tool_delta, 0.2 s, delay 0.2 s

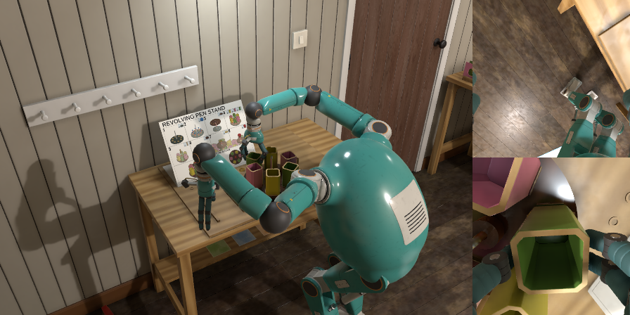R 41 1083 1641, -1 100 -1, -86 0 52, 53, tips 0 -35 145, 12 35 147, -12 35 147. L -127 989 1176, 0 100 0, 15 0 99, 126, tips 0 75 145, 12 -74 147, -12 -74 147. Base. Camera 1998, -2 55 84, 100 3 0

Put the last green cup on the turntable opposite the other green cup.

R497500501500500504485t500512498i500490499m500492499 L500500500 B500500500
